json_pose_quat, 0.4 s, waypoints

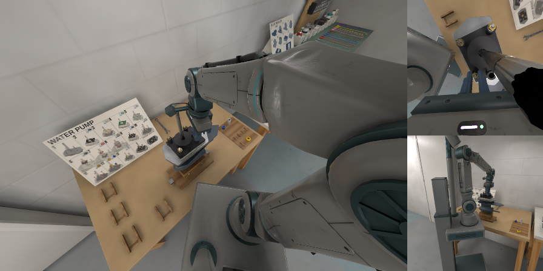R 287 234 313, -6 9 -99, 84 54 0, 12. Base. Head 9 55. Camera -5 161 739, 57 9 -82, 15 -99 0
{"arm": {"position": [0.287, 0.234, 0.313], "rotation": [0.050, -0.479, -0.876, -0.026], "gripper": 0.012}, "base": [0.000, 0.000, 0.000], "head": [0.153, 0.958]}

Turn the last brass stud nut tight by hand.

{"arm": {"position": [0.285, 0.234, 0.314], "rotation": [0.032, -0.818, -0.573, -0.046], "gripper": 0.009}}
